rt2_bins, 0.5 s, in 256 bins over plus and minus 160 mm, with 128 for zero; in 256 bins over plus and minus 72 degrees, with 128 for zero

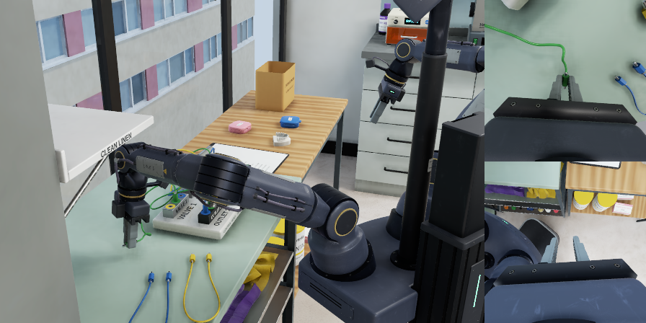R 332 -238 212, 26 26 -93, 71 -71 0, 30. L 375 575 39, 1 13 -99, -100 2 -1, 12. Base. Camera -786 1046 788, 75 -53 -40, -58 -82 -1

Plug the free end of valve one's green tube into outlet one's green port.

0 128 128 128 128 128 128 185 126 136 109 129 129 116 254 128 128 128
